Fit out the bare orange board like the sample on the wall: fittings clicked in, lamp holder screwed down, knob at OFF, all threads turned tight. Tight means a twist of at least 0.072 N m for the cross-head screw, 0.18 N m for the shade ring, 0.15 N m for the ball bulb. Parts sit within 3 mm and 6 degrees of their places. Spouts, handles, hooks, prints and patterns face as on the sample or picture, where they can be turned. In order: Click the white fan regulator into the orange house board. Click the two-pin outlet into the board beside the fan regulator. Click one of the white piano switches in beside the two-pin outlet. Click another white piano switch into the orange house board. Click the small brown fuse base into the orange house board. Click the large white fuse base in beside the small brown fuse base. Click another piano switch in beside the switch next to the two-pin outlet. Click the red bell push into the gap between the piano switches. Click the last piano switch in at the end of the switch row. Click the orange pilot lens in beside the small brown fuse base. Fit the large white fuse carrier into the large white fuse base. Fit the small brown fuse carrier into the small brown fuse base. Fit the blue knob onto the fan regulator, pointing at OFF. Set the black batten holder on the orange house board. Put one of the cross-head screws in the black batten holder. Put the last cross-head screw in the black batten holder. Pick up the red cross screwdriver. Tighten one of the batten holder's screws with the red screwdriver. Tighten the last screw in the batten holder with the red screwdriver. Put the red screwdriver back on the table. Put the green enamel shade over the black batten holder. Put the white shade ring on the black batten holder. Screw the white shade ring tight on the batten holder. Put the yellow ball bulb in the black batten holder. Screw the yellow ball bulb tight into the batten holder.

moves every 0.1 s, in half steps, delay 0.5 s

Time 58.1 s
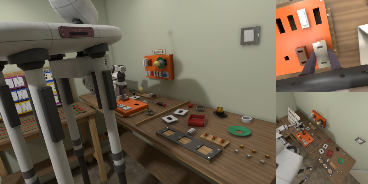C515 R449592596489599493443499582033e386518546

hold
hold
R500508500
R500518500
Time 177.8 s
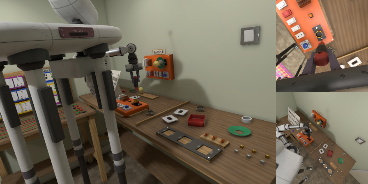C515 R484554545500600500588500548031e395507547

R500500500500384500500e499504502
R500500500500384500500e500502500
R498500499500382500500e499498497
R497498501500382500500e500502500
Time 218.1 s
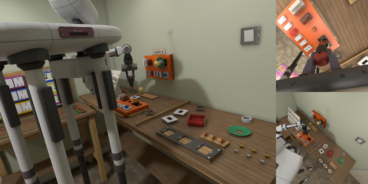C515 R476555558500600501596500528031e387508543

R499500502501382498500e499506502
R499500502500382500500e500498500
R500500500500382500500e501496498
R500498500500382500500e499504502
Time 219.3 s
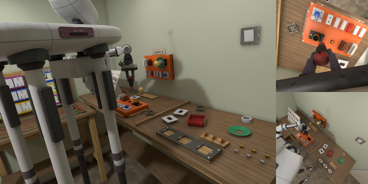C515 R475555559500600501402500518031e387508543

R502506501500614500500
R502506501498620499500
R502506501498620499500e502526512
R501506498500620500500e500512504
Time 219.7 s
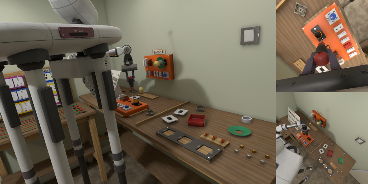C515 R475556559500600501402500478031e387507542

R501506498500620500500e498500499
R501506498500620500500e500502500
R501506498498620499500e500502500
R501506498500620500500e498500499
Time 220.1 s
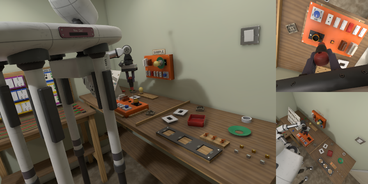C515 R475556559500600501418499558031e388516547

R501506498500620500500e501506503
R501506498500620500500e498502499
R500506500500620500500e498514504
R498506499500620500500e498504499
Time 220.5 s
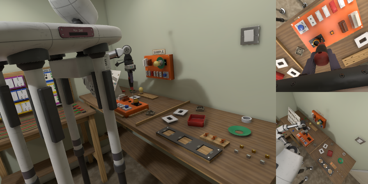C515 R476556558500600501480499598031e388516547

R498506499500620500500e499508502
R498506499500620500500e498502499
R500506500499620502500e499504502
R500506500499620502500e497504501
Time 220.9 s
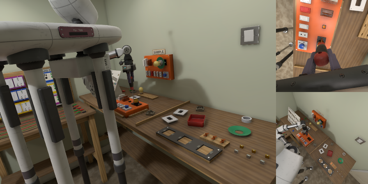C515 R476556558500600501569499572031e388517547

R500506500500620500500e499498497
R498506499500620500500e499508502
R499506502500620500500
R499506502500614500500e507544518
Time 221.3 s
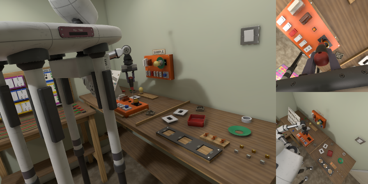C515 R475556558500600501600500506031e388517547

R499506502500574500500
hold
R500506500500506500500
hold
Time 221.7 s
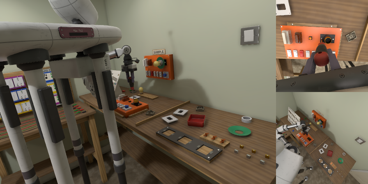C515 R475556558500600501570500428031e387517547

R502504501
R502498501
R500492500500494500500
R501490498500458500500
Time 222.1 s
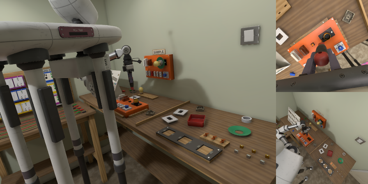C515 R475556558500600501523501403031e388523549

R501494498500418500500
R501500498500396500500
R500500500500392500500e491448475
R500500500500392500500
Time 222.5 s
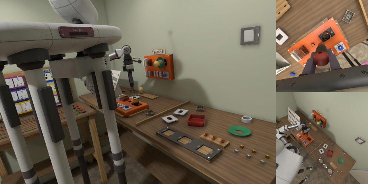C515 R475556558500600500524500403031e389523550

R502498501500394500500
R502500501500394500500e498478488
R502500501500392500500e501488494
R502500501501392498500e501498498
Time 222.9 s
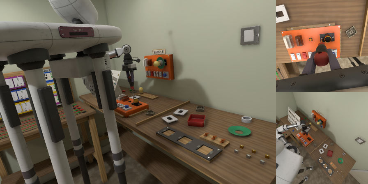C515 R475555558500600500580500440031e387513546

R500498500500392500500e499502502
R500500500500394500500e500498500
R502500501500394500500e501502503
R502500501500392500500e500500500
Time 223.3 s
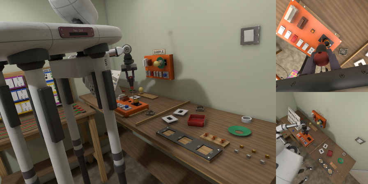C515 R475555558500600501600500504031e387507543

R499500502500392500500e500502500
R499498502500392500500e499504502
R499500502500400500500e499504502
R500506500500436500500
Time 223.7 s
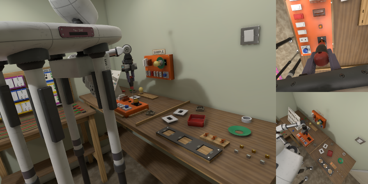C515 R476555558500600501568500573031e387507542

R500512500500482500500
R500510500500532500500
R501506498500570500500
R501506498500590500500e500532515
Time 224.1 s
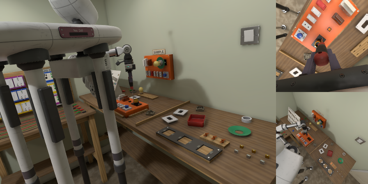C515 R476555558500600501496499600031e387507543

R501506498500594500500
R500506500500594500500
R500506500498588499500e502530512
R500506500498556499500
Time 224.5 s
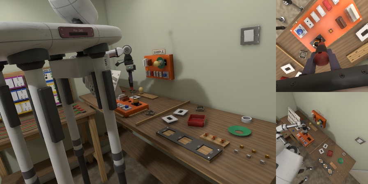C515 R476556558500600501494499600031e387508543

R500506500500522500500
hold
R500506500
R500506500500508500500
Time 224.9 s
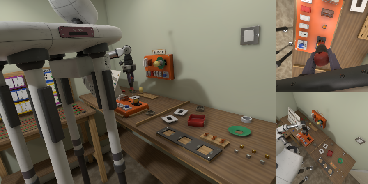C515 R476556558500600501557499582031e388516547

R500506500500536500500e498512504
R498506499500566500500e497496497
R498506499500582500500e494502498
R498506499500580500500e498504499
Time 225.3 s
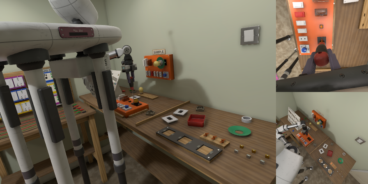C515 R476556558500600501569499572031e388517547

R500506500499552502500
R500506500499522502500
R500506500500508500500
hold
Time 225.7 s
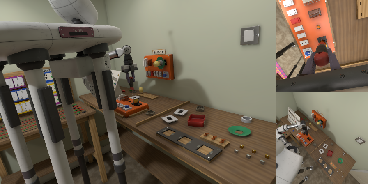C515 R475556558500600501588499548031e388517547

R500502500
R502480505497500501500
R510454513494492499500e513470499
R538444529487460495500
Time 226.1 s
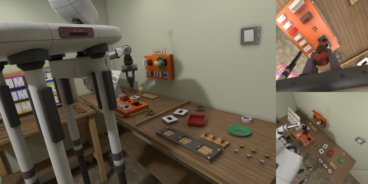C515 R475556558500600501598500520031e388517547

R572454541480426491500
R586472537479404487500
R584484523483396484500
R573490512488392482500e515498506
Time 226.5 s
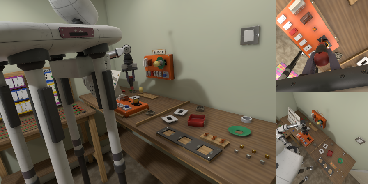C515 R476554559500600499598500521031e388517547

R568494509491392481500e507522514
R563498510495392481500e501514507
R557500509500392480500e504500502
R550500506503392482500e507470490
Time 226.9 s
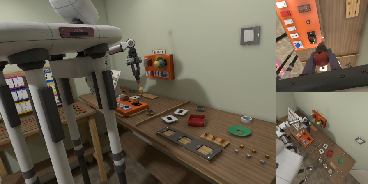C515 R492545566514598489565499576031e399507550

R545504506505392483500
R538510508506394485500e535430480
R534514508509398489500e555470508
R529520508511398489500e581516539
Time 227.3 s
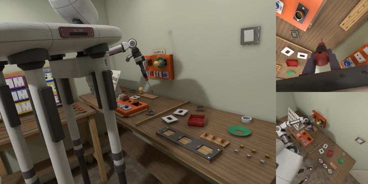C515 R504544568530595500502499600031e400510552

R525528507512394492500e607544554
R520544504515390496500e624526542
R514560502516390498500e631502519
R504576500515390500500e629500507
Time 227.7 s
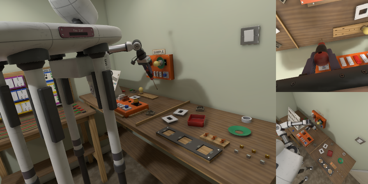C515 R513545570529591529431499573031e405499549

R496590498514394504500
R494588498509428504500e585522504
R497578497504470502500e542522505
R507558483501494498500
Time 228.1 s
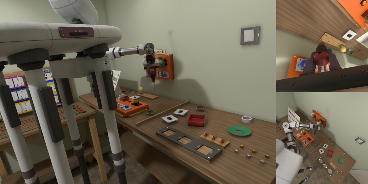C515 R518553571502586551400500504031e425504557

R520546467
R529550458
R533566453
R530576456
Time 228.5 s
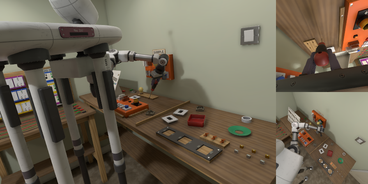C515 R518571571468582548417500445031e449507559

R525582461
R520584469
R516584477
R511570485
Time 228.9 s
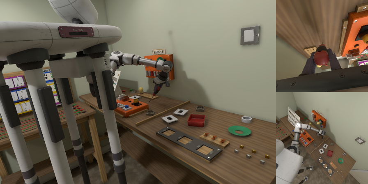C515 R523583563467580550417501444032e460513559

R506552492
R502528496
hold
R500504500
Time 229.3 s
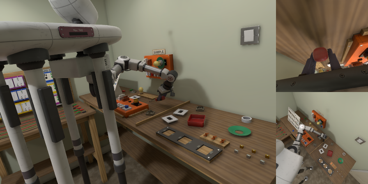C515 R528600557467580550417501444032e469523559

hold
R500504500494500498519
hold
hold
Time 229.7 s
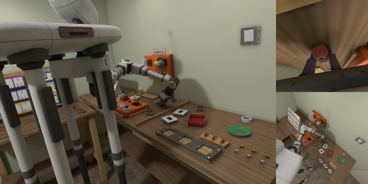C515 R529606556467580550417501444031e471527559

hold
hold
hold
hold
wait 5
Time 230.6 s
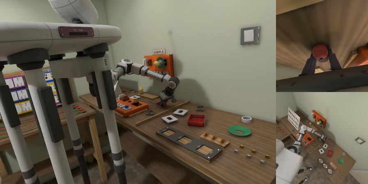C515 R529607555468581549417501444039e471527559

R500472500
R504446495500500500540
R523434466497502497540
R542440431492504494540
R560458404488506493540e555468467
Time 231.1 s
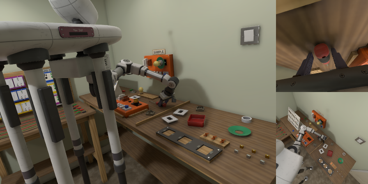C515 R529607556468582548417501444050e470527560

R569478390486506492537e569476460
R574490384486506492500
R574494384484506491500
R574496384484508491500
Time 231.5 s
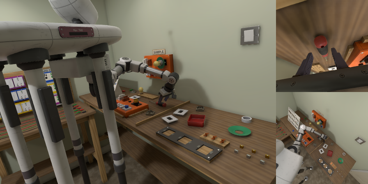C515 R530598553469583547417501445058e470522559

R574498384484508491500
R574498384486506492500
R572500383486506492500
R571500385484508491500
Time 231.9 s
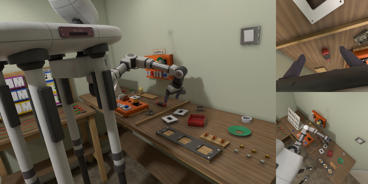C515 R544592531476588541414501448103e483519551

R572500383484508491500
R574500384483506493500
R574502384483506493500
R572504383484508491500
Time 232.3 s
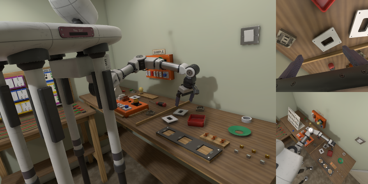C515 R560591506484593532412501453110e499522541

R572504383484508491500
R574504384483508493500
R573508385483506493500
R569512390486506492500
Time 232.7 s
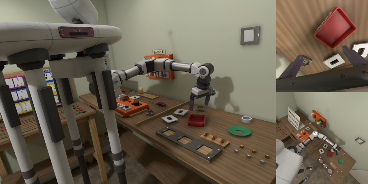C515 R576591481490597521410500457110e512526526

R561518402488506493500
R544520432492504494500
R526522463493502495500
R512514488
